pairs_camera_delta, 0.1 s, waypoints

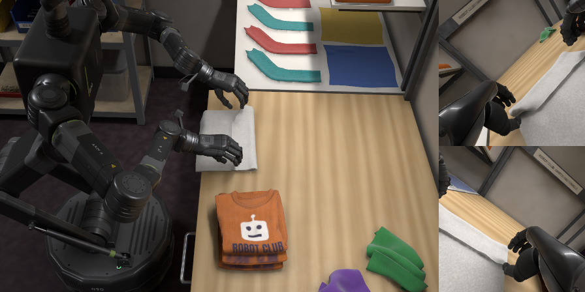R 34 36 1544, 49 56 67, 87 -32 -37, 30, tips 15 24 124, 21 69 125, 4 69 125, -13 70 121, -28 71 109. L 56 -139 1703, 40 68 61, -86 5 51, 31, tips 15 -24 124, 21 -70 125, 4 -70 125, -13 -70 121, -28 -71 109. Base. Camera 2009, 0 -68 -74

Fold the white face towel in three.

R: position x=-60 y=-7 z=-7 rotation rx=-1.8 ry=+8.6 rz=-10.9 grip=+1 thumb thumb_x=+0 thumb_y=+0 thumb_z=+0 index index_x=+0 index_y=+0 index_z=+0 middle middle_x=+0 middle_y=+0 middle_z=+0 ring ring_x=+0 ring_y=+0 ring_z=+0 little little_x=+0 little_y=+0 little_z=+0 | L: position x=-60 y=-21 z=-8 rotation rx=-6.0 ry=+8.8 rz=-12.5 grip=+1 thumb thumb_x=+0 thumb_y=+0 thumb_z=+0 index index_x=+0 index_y=+0 index_z=+0 middle middle_x=+0 middle_y=+0 middle_z=+0 ring ring_x=+0 ring_y=+0 ring_z=+0 little little_x=+0 little_y=+0 little_z=+0 | base forward=+0 left=+0 turn_left=+0.0
